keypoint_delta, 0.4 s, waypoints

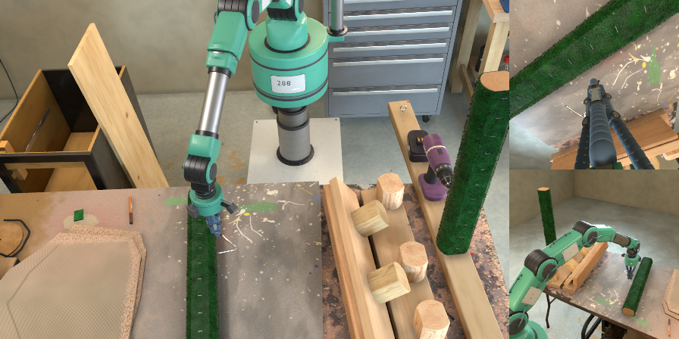R -271 1363 1036, 0 100 0, -26 0 97, 7. Camera 1500, -8 72 69, 99 10 0

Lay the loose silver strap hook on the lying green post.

R465501487489499505511500492
